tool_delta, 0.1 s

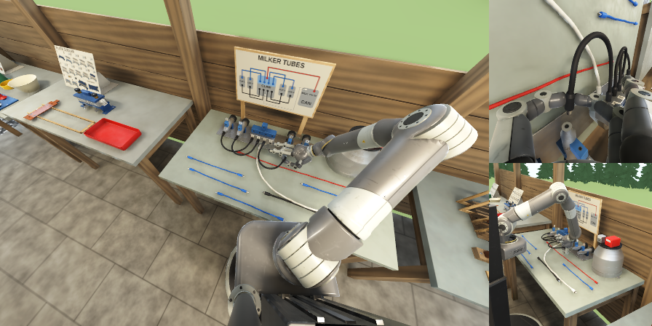R 229 793 559, -61 75 25, -63 -65 42, 11, tips 0 -19 157, 30 99 175, 0 15 159, -30 99 175. Base. Head 2 56. Camera 864, 0 83 56, 100 0 0

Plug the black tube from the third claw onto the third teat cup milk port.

R466494517487495484489t500516491i500500500m500474483r500500500 B500500500 E500500
